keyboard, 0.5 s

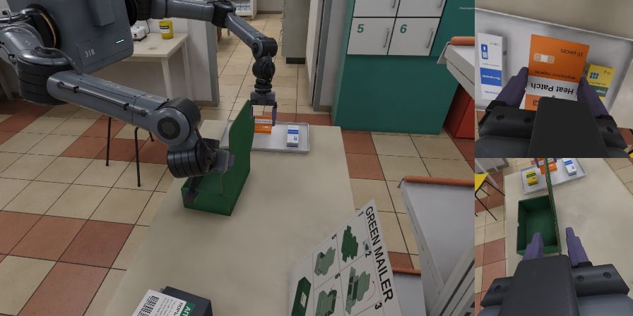R -58 478 674, 23 57 79, 96 0 -29, 40. L 78 642 1156, -4 97 -25, -98 1 18, 83. Base. Camera 722, -2 58 82, 100 3 0

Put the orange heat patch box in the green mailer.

L> a82 r33 s78 e3 x4
